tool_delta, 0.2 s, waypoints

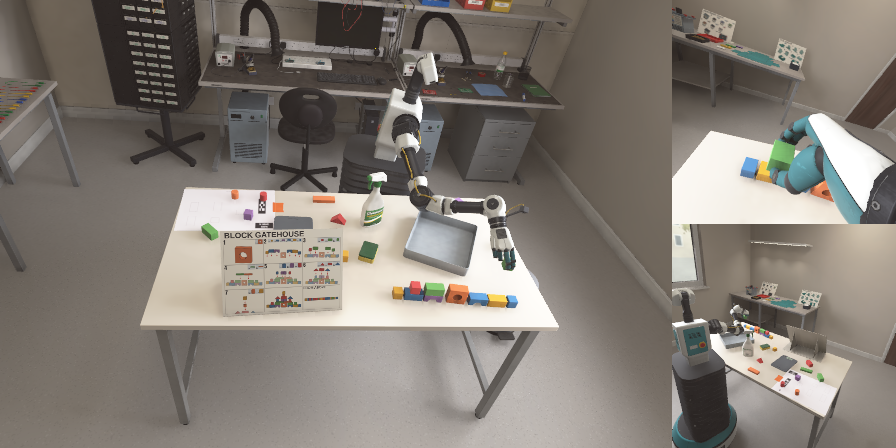R 750 1086 1163, 32 91 -26, -15 -22 -96, 31, tips 16 22 124, 24 69 126, 7 69 125, -10 43 56, -22 42 51. Base. Camera 1256, 6 63 77, 100 -10 0

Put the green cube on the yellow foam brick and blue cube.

R478518553501501497485t501512497i499494499m500495498r500500500l500500500 B500500500
